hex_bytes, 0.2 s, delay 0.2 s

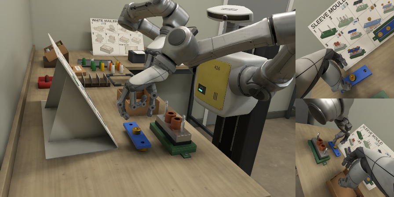R 54 234 878, 0 100 0, -63 0 -78, 42, tips 14 21 134, 26 80 135, 7 80 135, -11 43 71. L -6 294 669, 0 100 0, 94 0 35, 54, tips 13 -15 134, 26 -85 135, 7 -86 136, -11 -43 71. Base. Camera 388, 3 35 94, 100 -8 0

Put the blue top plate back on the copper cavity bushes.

8008008008008008009808008008008008008008008008008008008007FD7FC8CE8008008007AF800800800800800800800800800800800800800800800
